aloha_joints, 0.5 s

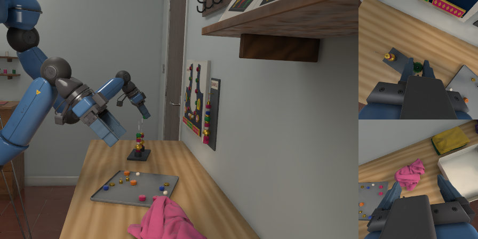R joints 3 10 138 2 -103 -1, 536 -230 315, 70 0 -71, 0 -100 0, 94. L joints 49 27 98 13 -93 -19, 509 634 238, 51 25 -82, 43 -90 0, 26. Torso joints 711. Camera 720 -1113 515, -2 99 -16, 100 3 5
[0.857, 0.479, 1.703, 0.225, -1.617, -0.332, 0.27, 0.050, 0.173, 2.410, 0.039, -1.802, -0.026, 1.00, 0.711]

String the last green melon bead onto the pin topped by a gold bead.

[1.049, 0.688, 1.331, 0.392, -1.545, -0.648, 0.00, 0.051, 0.174, 2.409, 0.039, -1.802, -0.026, 1.00, 0.711]
